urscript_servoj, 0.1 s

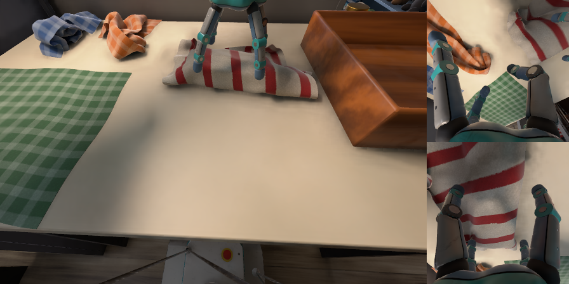R joints 75 19 -70 78 76 -89 -53, 461 -15 53, 0 -1 -100, -58 81 0, 126, tips 0 -73 123, 73 0 123, 0 73 123, -73 0 123. L joints 87 43 -80 79 -85 84 -37, 536 178 137, 0 -1 -100, 1 -100 1, 45, tips 0 29 123, 92 0 112, 0 -29 123, -96 0 109. Torso joints 477. Base. Head 3 54. Camera 149 4 210, 58 3 -81, 5 -100 0
servoj([1.3149, 0.3241, -1.2289, 1.3652, 1.3185, -1.5507, -0.9293]) # right
rq_move(0) # right
set_thumb([0.000, -0.073, 0.123]) # right
set_index([0.073, 0.000, 0.123]) # right
set_middle([0.000, 0.073, 0.123]) # right
set_ring([-0.073, 0.000, 0.123]) # right
servoj([1.5102, 0.7570, -1.3909, 1.3740, -1.4791, 1.4589, -0.6473]) # left
rq_move(164) # left
set_thumb([0.000, 0.029, 0.123]) # left
set_index([0.092, 0.000, 0.112]) # left
set_middle([0.000, -0.029, 0.123]) # left
set_ring([-0.096, 0.000, 0.109]) # left
set_torso([0.477])
set_base([0.000, 0.000, 0.0000])
set_head([0.0514, 0.9511])

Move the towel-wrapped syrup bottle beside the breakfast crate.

servoj([1.3123, 0.3209, -1.2311, 1.3570, 1.3158, -1.5464, -0.9345]) # right
set_thumb([0.000, -0.072, 0.123]) # right
rq_move(165) # left
set_thumb([0.000, 0.030, 0.123]) # left
set_index([0.096, 0.000, 0.108]) # left
